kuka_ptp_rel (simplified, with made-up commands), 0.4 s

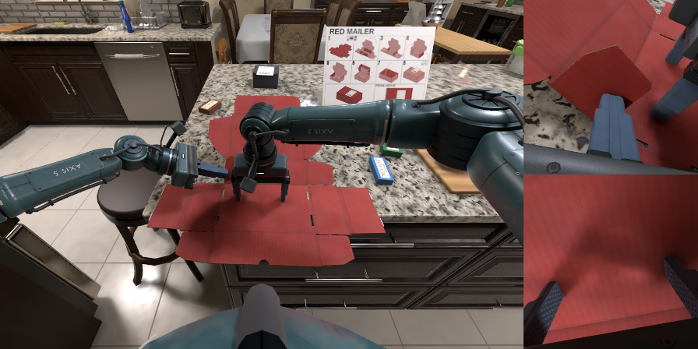R joints 92 11 -102 83 -90 78 -107, 479 3 930, 5 0 -100, 2 100 0, 100. L joints 66 50 -80 90 -52 39 -66, 535 102 956, 23 -85 -48, -97 -25 -1, 0. Torso joints 414. Base. Head 0 43. Camera 110 0 1347, 73 0 -68, 0 -100 0

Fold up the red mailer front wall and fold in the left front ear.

L: PTP_REL {A1 -4.06, A2 10.34, A3 3.83, A4 6.38, A5 4.30, A6 2.94, A7 -5.19}
